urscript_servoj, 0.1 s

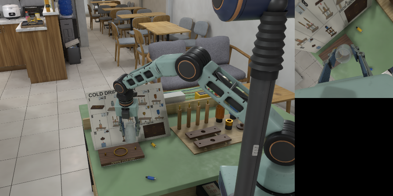R joints -65 50 -12 71 -4 53 64, 420 521 136, 25 -2 -97, -5 -100 1, 55. Torso joints 330. Base. Camera -659 359 805, 91 6 -41, 6 -100 -2
servoj([-1.1427, 0.8739, -0.2090, 1.2305, -0.0784, 0.9311, 1.1105])
rq_move(154)
set_torso([0.330])
set_base([0.000, 0.000, 0.0000])

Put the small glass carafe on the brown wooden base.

servoj([-1.1710, 0.9737, -0.2021, 1.0970, -0.0726, 0.9658, 1.1521])
rq_move(169)
